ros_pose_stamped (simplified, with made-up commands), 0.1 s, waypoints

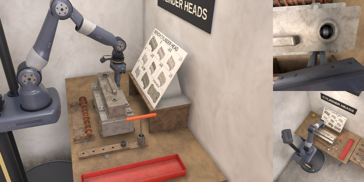R 505 27 127, -9 0 -100, -23 97 2, 11. Base. Camera 261 -1239 793, 24 84 -49, 96 -28 -1
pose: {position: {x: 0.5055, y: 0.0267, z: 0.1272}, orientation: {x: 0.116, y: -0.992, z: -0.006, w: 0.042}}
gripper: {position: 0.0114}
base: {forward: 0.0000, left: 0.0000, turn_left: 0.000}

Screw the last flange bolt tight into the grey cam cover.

pose: {position: {x: 0.5055, y: 0.0263, z: 0.1269}, orientation: {x: 0.123, y: -0.991, z: -0.004, w: 0.042}}
gripper: {position: 0.0214}
base: {forward: 0.0001, left: 0.0008, turn_left: 0.000}
